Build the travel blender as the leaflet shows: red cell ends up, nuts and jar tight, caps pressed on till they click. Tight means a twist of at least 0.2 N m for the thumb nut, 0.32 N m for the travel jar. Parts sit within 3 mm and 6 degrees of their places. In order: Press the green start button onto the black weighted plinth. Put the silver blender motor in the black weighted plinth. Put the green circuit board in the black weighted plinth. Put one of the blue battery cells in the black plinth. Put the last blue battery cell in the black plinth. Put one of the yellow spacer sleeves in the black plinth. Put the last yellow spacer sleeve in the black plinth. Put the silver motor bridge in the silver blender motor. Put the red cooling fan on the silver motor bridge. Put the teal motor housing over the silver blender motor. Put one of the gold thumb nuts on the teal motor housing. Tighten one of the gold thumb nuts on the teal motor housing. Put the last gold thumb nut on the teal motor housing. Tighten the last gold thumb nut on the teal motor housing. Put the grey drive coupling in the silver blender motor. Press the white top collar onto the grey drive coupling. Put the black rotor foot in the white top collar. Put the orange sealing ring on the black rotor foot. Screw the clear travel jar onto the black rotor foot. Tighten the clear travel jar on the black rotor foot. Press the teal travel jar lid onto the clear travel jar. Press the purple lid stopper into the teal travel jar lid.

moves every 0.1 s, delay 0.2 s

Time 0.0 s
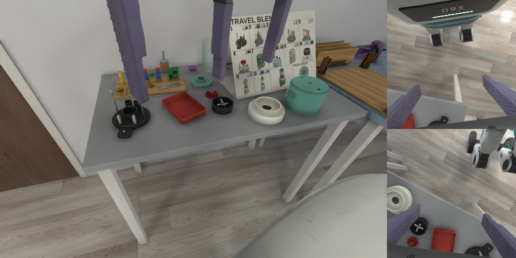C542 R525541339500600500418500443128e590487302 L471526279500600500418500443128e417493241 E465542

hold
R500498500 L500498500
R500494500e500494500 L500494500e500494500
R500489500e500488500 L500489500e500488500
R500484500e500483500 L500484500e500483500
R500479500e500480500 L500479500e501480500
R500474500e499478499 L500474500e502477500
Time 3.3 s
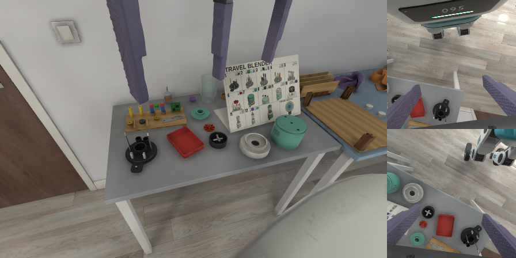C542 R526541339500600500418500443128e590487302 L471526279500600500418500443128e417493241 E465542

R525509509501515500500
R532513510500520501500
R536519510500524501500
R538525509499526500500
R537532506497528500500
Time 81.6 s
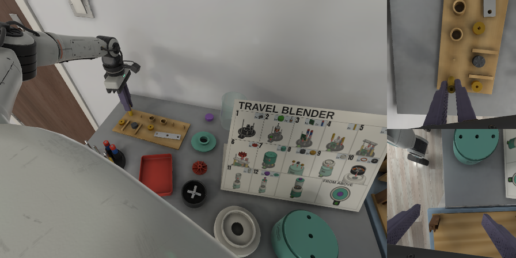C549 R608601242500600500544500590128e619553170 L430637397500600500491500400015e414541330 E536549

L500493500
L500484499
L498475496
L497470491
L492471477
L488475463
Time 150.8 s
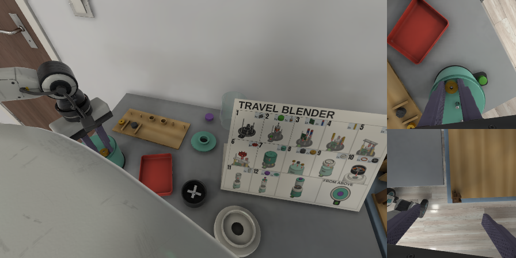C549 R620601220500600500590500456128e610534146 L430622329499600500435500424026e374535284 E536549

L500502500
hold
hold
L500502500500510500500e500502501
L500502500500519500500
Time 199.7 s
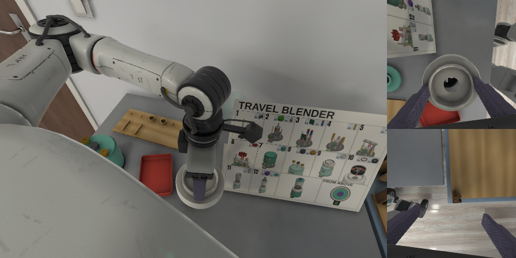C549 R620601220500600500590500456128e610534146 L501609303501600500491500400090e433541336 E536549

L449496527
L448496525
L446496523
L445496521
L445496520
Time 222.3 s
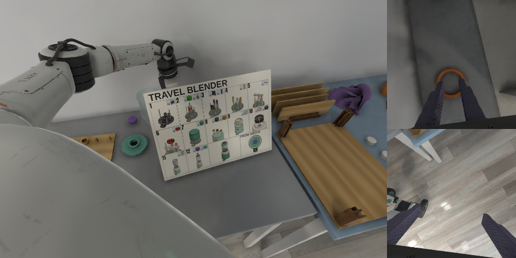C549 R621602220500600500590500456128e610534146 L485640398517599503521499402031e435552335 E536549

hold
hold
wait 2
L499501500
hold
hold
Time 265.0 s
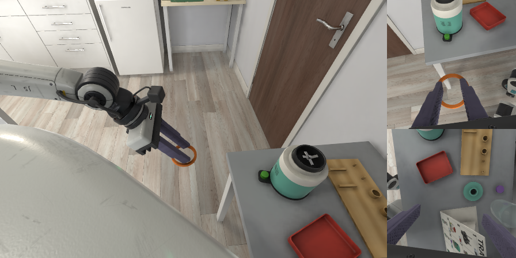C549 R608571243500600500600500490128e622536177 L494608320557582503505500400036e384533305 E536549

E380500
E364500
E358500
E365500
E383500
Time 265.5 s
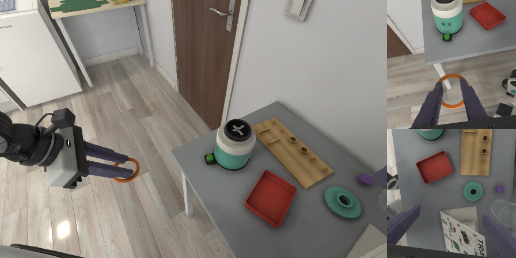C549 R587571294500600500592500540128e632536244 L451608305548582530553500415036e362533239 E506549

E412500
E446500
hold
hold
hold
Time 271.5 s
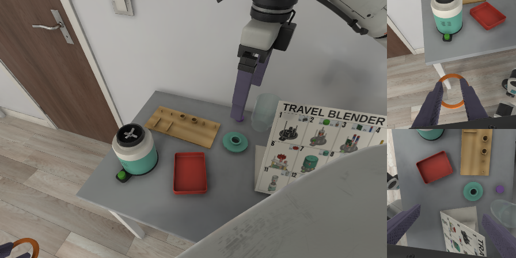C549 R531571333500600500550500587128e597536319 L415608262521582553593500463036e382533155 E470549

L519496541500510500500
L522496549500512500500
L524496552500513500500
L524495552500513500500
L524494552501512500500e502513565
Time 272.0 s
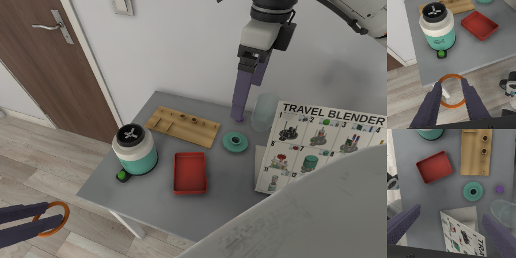C549 R531571333500600500550500587128e597536319 L424606283531582548584500446040e375547177 E470549

L525495552501512500500
L524496552501513501500
L524496552501513500500
L524496552501512500500
L523498552501512500500
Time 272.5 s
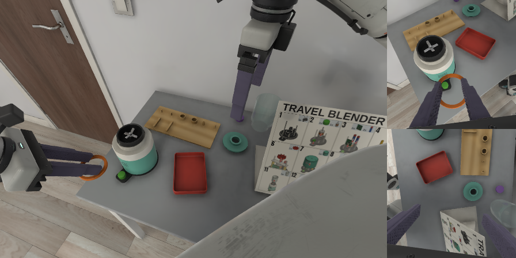C549 R531571333500600500550500587128e597536319 L438603312542582538568500427040e377555215 E470549

L522499550501512500500
L519500544501510501500
L515501535501508501500
L509504522501505501500
L503506511501502500500
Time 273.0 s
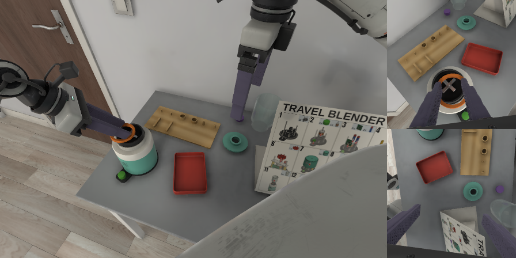C549 R531571333500600500550500587128e597536319 L450602338550582528550499413040e395555245 E470549

L500505504
hold
hold
hold
hold
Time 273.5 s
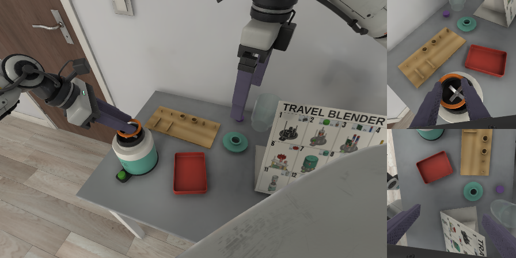C549 R531571333500600500550500587128e597536319 L452604343551582526546500411040e401554252 E470549

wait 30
L500501501500496500500
L500502501500493500500
L500504500500494500500
L500506501
L500508500
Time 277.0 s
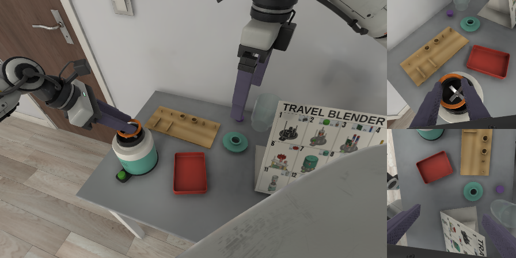C549 R531571333500600500550500587128e597536319 L452605343549582529552500414040e400555251 E470549

L500508500
L500511500
L500515500
L500518500
L500520500
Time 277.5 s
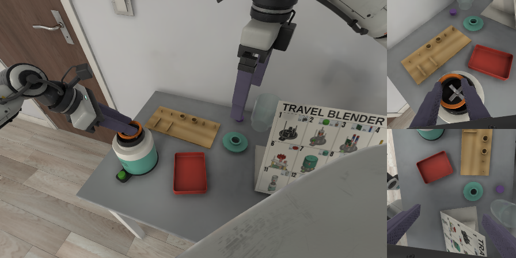C549 R531571334500600500550500587128e597537319 L452607344549582531554500416040e400556251 E470549

L500521500
L500521500499500502500
hold
hold
hold
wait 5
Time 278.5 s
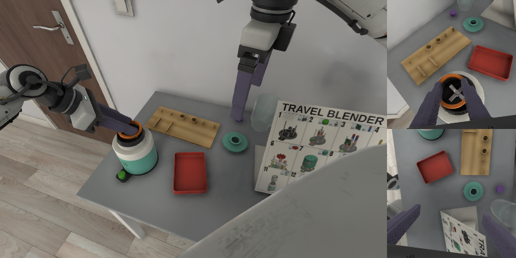C549 R531571334500600500550500587128e597537320 L452607344550581531553500415040e400557251 E470549

hold
L500520499
L500513499
L500505500
L500495500
L500487500
L500488500501500500500
L500499499501500499500
hold
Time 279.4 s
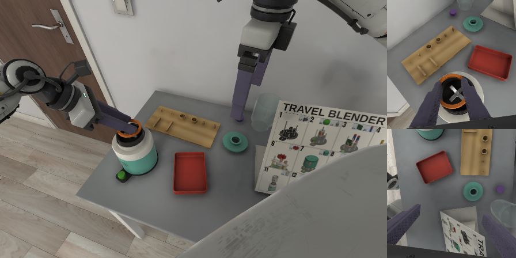C549 R531571333500600500550500587128e597536319 L452604343548582530553500415040e400554250 E470549

hold
hold
hold
hold
hold
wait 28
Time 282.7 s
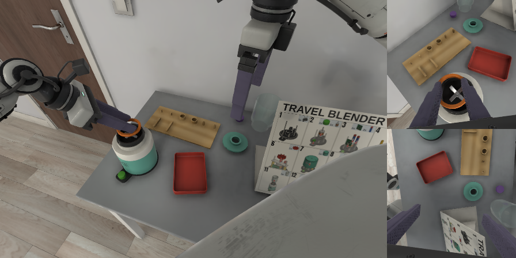C549 R531571333500600500550500587128e597536319 L452604343549581531553500415040e399555250 E470549

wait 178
L500498497501503499500
L500496494502506497500
L500500494501506497500
L501505496501504498500
L501504498
L500501499500501500500
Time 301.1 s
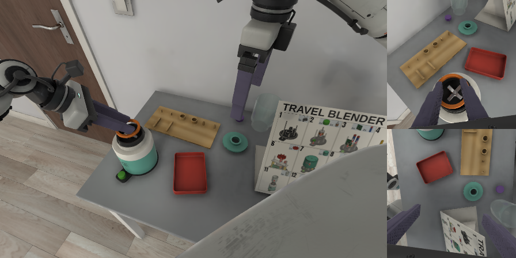C549 R531571333500600500550500587128e597536319 L452603341554579529548500412036e398556249 E470549

hold
hold
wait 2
L501500500
hold
hold
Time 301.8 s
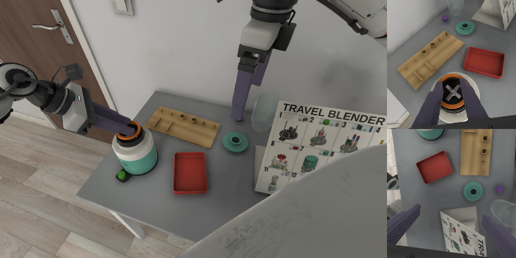C549 R531571333500600500550500587128e597536319 L452604341555579528546500411036e398557248 E470549

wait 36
L500503500
L500505500
L500506500
L500506500
L500507500
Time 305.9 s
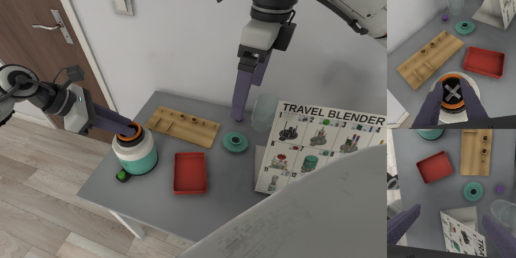C549 R531571333500600500550500587128e597536319 L453606340555579528546500411036e399557248 E470549

L500508500
L500509500
L500510500
L499509500
L499506500
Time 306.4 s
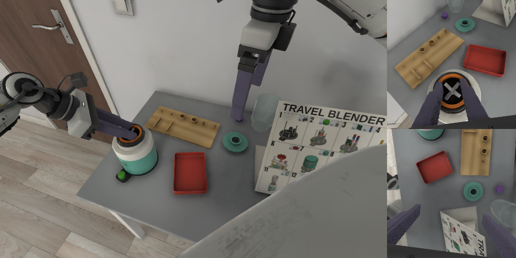C549 R531571333500600500550500587128e597536319 L453610340555579528546500411036e399559248 E470549

L500503501
hold
hold
hold
hold
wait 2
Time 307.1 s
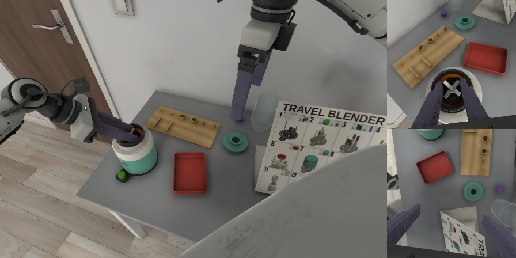C549 R531571333500600500550500587128e597537319 L452613341555579528546500411036e400560248 E470549

hold
hold
hold
hold
hold
L500500500
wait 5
L500500500500500500497
hold
hold
L500500500500500500490
hold
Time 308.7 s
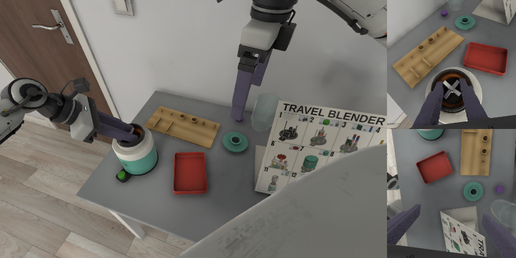C549 R531571333500600500550500587128e597536319 L452612341555579528546500411035e400560248 E470549

hold
R505500506500495500500e504496498 L500492500500500500514
R511500514500487500497e509493494 L500482500
R520500525500477500500 L497470496500498501500
R528502534500468500493 L491466488499495503500
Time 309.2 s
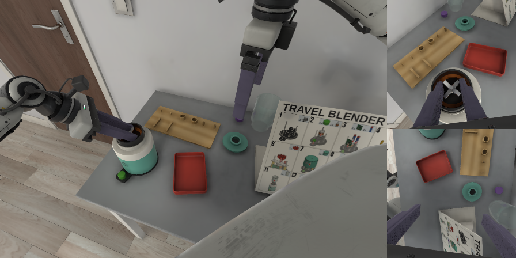C549 R533572335500600500545500590128e598536318 L452610340555579528546500411034e400560248 E470549

R533504540500462500500 L480477474497490505495
R534507543501459500500 L471491461495486507500
R534514543501459500500 L465499452493483508500
R534521542501461500495e506499495 L462503448491481509500e483494477
R532529540501464500500e504500497 L462504447490481508500e477489460
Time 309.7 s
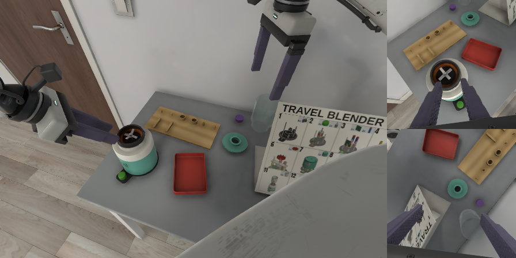C549 R549575356500600500479500598121e604537314 L442599327541585533561501421035e388553238 E470549

R528534537501467500500 L462504446491481507500
R524540532501470499500 L461504445490481507500
R521545528501474499497 L462504445488481506500
R517544522501480500500 L462504444488480505500
R513538516502485500500 L463504444487480505500
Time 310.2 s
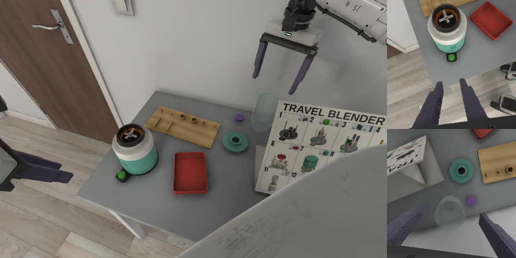C549 R565593376500600499424501566113e604538314 L421600297516595528586501449035e375546215 E470549

R508527510502490500500 L463503444487481504500
R504516506501495500500 L464503445487481503500
R501507503 L467503448488482502500
L472502455489485501500
L481501468492490500500
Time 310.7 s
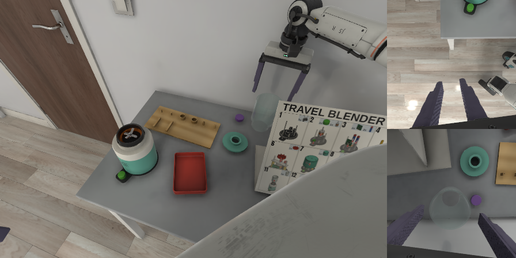C549 R570608382500600500412500548113e603542314 L401601267501599510599500485035e372542192 E470549

L488501481495494500500
L494501491497497500500
hold
hold
hold
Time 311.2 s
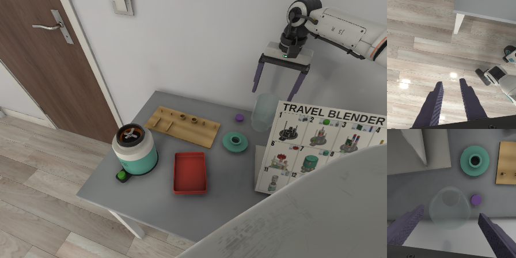C549 R570608382500600500412500548113e603542314 L393602254500600500600500499035e373540182 E470549

R501508499500499500500
R503517498
R502525499
R500530500
R500525500
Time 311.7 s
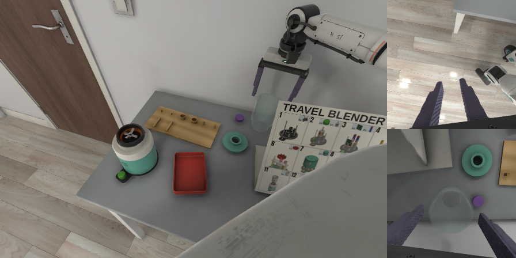C549 R571613382500600500412500548113e603543314 L393602254500600500600500499035e373540182 E470549

R500517500
R500509500
R500504500
hold
hold
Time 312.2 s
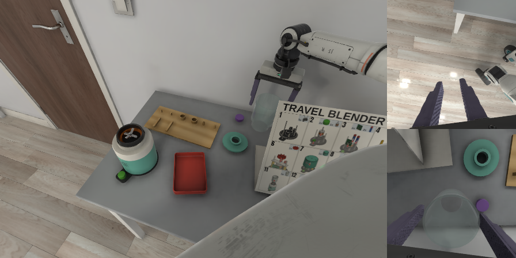C549 R571624382500600500412500548113e602546314 L393602254500600500600500499035e373540182 E470549

R500500500500500500460
R500500500500500500460
R500500500500500500460
hold
R500500500500500500460
R500500500500500500490
R500500500500500500490
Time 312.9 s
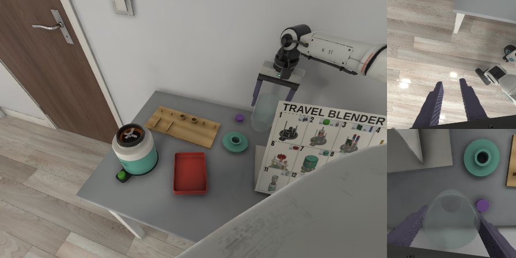C549 R571624382500600500412500548096e602546314 L393602254500600500600500499035e373540182 E470549

R500500500500500500490
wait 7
R501500500
hold
hold
R499492499 L505502508505501500504
R496484498500499500500 L511503517510503500510
R482479494500495500500 L516504525515504500500
R467479489500492500500 L520505531519505499517
R455479484500489500500 L522506533520505498500
R448478481500487500500 L522505534521506498523e502501493
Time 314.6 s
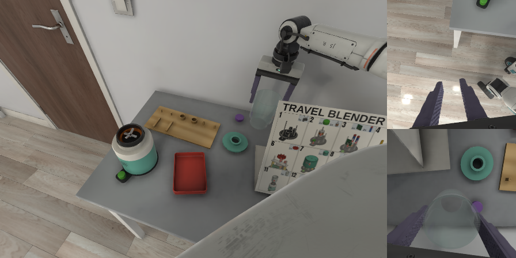C549 R566617380500600500410500543096e603544314 L398603263501598518600500494035e373541181 E470549

R445478480499486500500e482497513 L522504534521506498500
R444478480499486500500e478496515 L523503533521506497529
R444478480500486500500e474498516 L523504533521506496500
R445478480500486501500e473497515 L523503533521506496506
R445478480499486501500 L524502532520506495500
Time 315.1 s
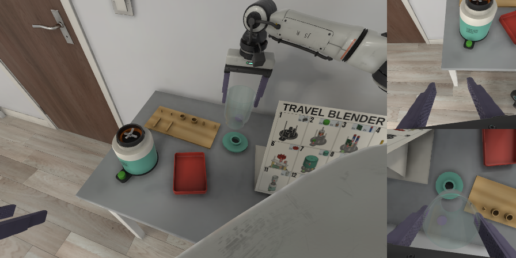C549 R536605369501600500402501519096e595543320 L411606282509584553599501483065e374543178 E470549

R445478480499486500500 L523502531520505495507
R444478480500486500500 L523503531521505495500
R445478480500487501500 L524502531521506494506
R445478481500487501500 L524501531520507493500
R445478481500486501500e454481507 L524501530519506493507e515546508
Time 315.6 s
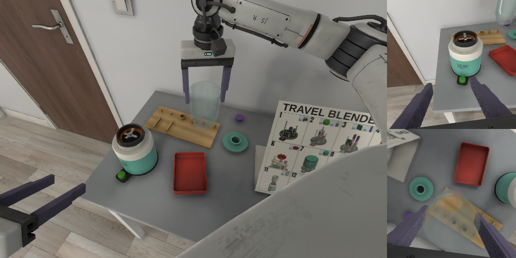C549 R505593358501600500400501491096e575541329 L424608299522557579596500473084e375551181 E470549

R445478480500486500500e453477503 L524501529519505493500e522554506
R445478480500486500500e451479499 L522502528520505493506e525552509
R443485480500486501500e449484495 L521502529520505493500e526546515
R443492480500486501500 L521502527518505492503
R450497482501487501500 L517501521514504493500
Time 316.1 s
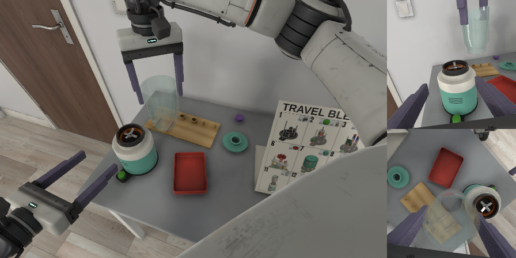C549 R474581347501600500406501465096e548531331 L438608316538522590592500461097e383575186 E470549

R460500485501490501500 L512501514509503496500e510513517
R474503491500494501500 L506500507505501498500e504505510
R487506496500497501500
R496505499
hold
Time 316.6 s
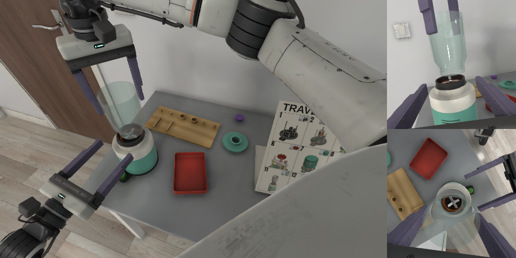C549 R452581339501600500414500448096e525528326 L445609324544500590590500456100e391586196 E470549

hold
hold
R498502501 L502500507
R496504502 L506500514e502501515
R497505501 L509501521e503501523
R499506500 L511502527e505501529
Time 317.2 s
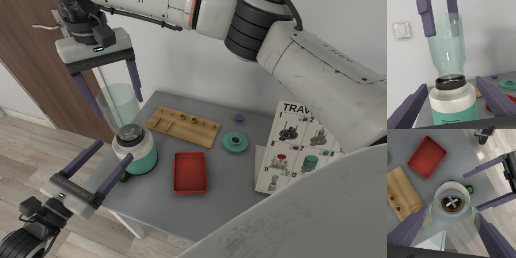C549 R451582339500600500415500448096e524529325 L445608325544500590590500456100e392587197 E470549

R500506500 L512502529e508502530
R501506501 L511501527e510502527
R501506500 L509501521e508502520
R500505500 L506501513500500500487e506502513
R500503500 L502500506e503501506
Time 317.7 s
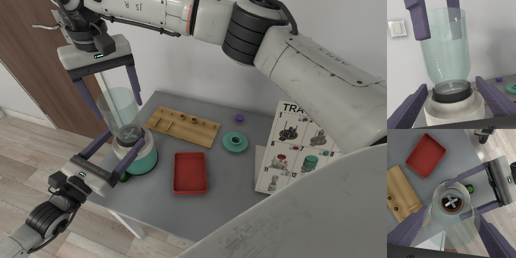C549 R451586339500600500415500448096e524531325 L451609339544500590590500456100e395588212 E470549

L500499502e501500502
hold
R500501500500499500500 L500501500
L500502500
L500502500
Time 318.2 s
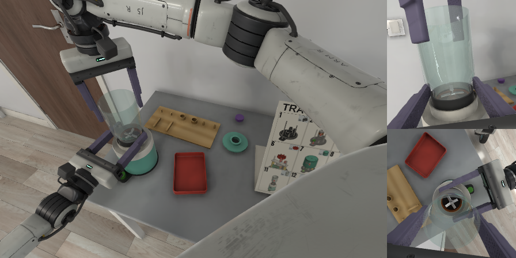C549 R451587339500600500415500448096e524531325 L452609343544500590590500456087e397588216 E470549

L500501500
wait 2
L500500500500500500460
L500500500500500500460
L500500500500500500460
hold
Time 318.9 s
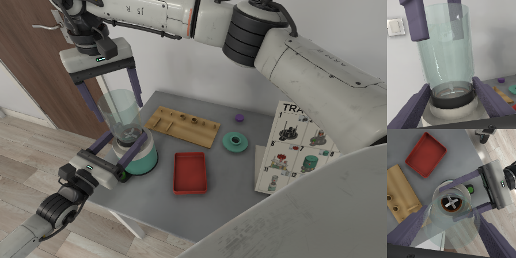C549 R451587339500600500415500447096e524531325 L452610343544500590590500456087e397588216 E470549

L500500500500500500490
L500500500500500500490
L500500500500500500490
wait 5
R500501500500524500500
R500501500500548500500
R500501500500554500500
R500501500500554500500
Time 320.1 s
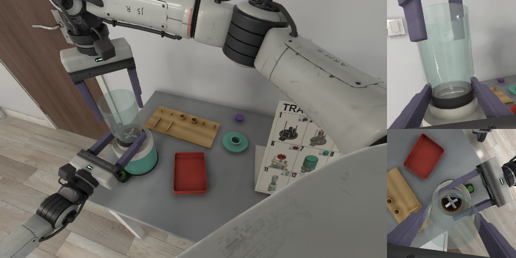C549 R451587339500600500408500461096e524531325 L452610343545500590590500455080e397588216 E470549

R500501500500555500500
R500501500500555500500
R501501500500555500500
R501501500500555500500
R501501500500555500500
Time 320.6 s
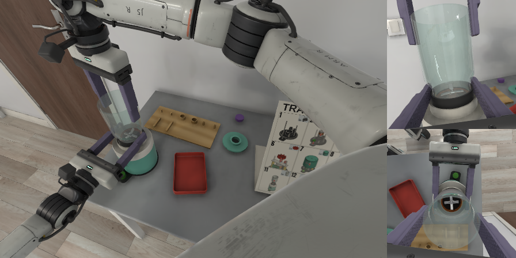C549 R451587339500600500421500561096e524532325 L452610343545500590590500455080e397588216 E470549

R500501500499555500500
R501501500499555500500
R501501500500555500500
R501501500500555500500
R500501500499555500500
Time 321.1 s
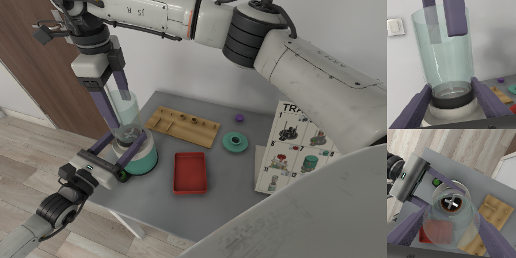C549 R451587339500600500515500599096e524532326 L453610343545500589589500455080e397588216 E470549

R500501500499555500500
R500501499500555500500
R500501499500555500500
R500501499500555500500
R500501500500554500500
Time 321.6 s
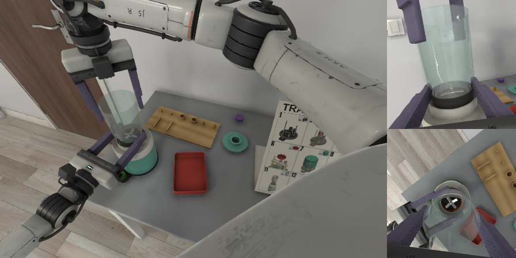C549 R451588339500600500594500534096e524533326 L452610343545500589589500455080e397588216 E470549

R500501499500554500500
R500501499500555500500
R500501499500555500500e499507500
R500501500500555500500
R500501500500551500500
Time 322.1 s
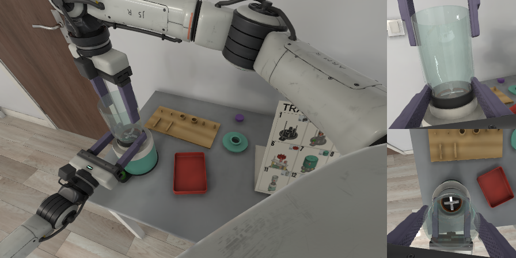C549 R451588339500600501576501435096e524533326 L452610343545500589589500455080e397588216 E470549

R500501500500531500500
R500501500500510500500
hold
hold
R500501500500500500514
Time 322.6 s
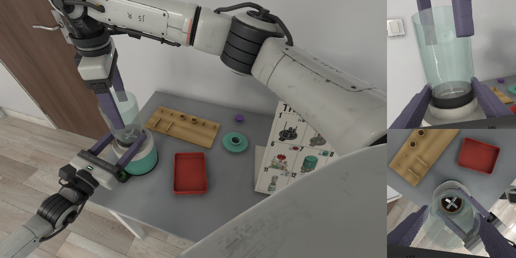C549 R451588339500600500516500401096e523535325 L452610343545500589589500455080e397588216 E470549

R500501500500500500513
hold
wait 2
R500500500
R500500500500487500500
R500500501500464500500
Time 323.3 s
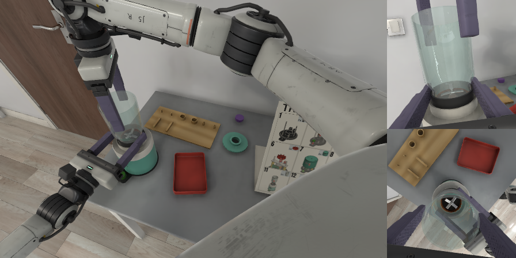C549 R451589339500600500516500401109e523536325 L452610343544500590590500456080e397588216 E470549

R499500501500449500500
R500500500500445500500
R500500500500445500500
R500500501500445500500
R500500500500444500500
